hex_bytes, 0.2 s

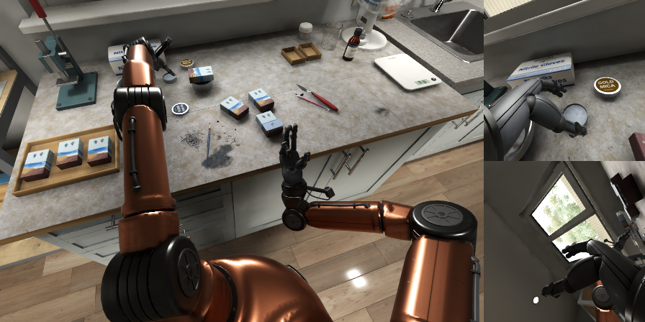R 135 409 343, 0 -100 -1, -28 0 96, 71, tips 12 -2 105, 20 81 105, 5 81 106, -9 33 55. L -295 515 799, 38 84 39, 71 0 -71, 71, tips 12 3 104, 20 -81 105, 5 -81 105, -8 -33 55. Camera 568, 0 82 57, 100 0 0

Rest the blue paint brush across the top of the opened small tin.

7FF8008008008008002008008008008008008008008008008008008007FF7FF7FF8008008001F480180D8007E87E88018038577F6800800800
